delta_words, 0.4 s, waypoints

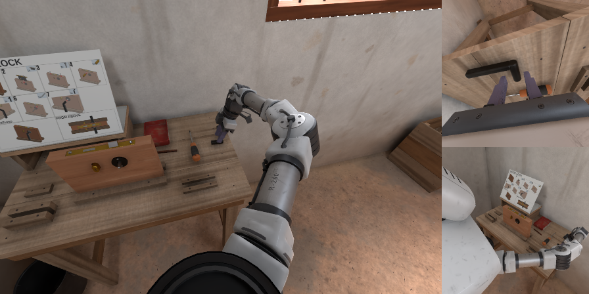R -10 599 630, -37 93 -7, 19 1 -98, 36. Base. Camera 642, 0 73 69, 100 0 0

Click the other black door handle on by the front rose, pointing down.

R left 9 down 26 near 1 tipaway 0 B500500500
